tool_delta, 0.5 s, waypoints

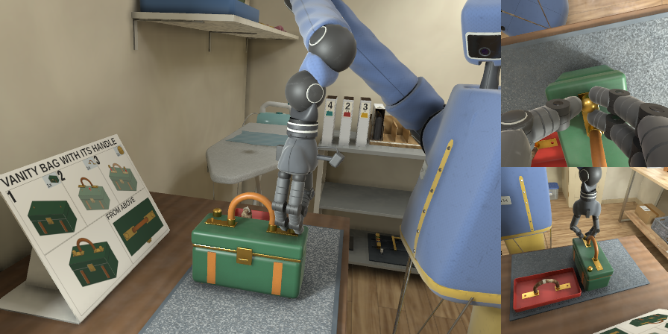R 107 333 791, 0 100 -1, -47 -1 -88, 6, tips 0 -14 176, 15 14 177, -15 15 178. Camera 496, 1 27 96, 100 -5 0

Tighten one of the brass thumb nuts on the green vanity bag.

R501500500501500527506t500496500i500504500m500504500
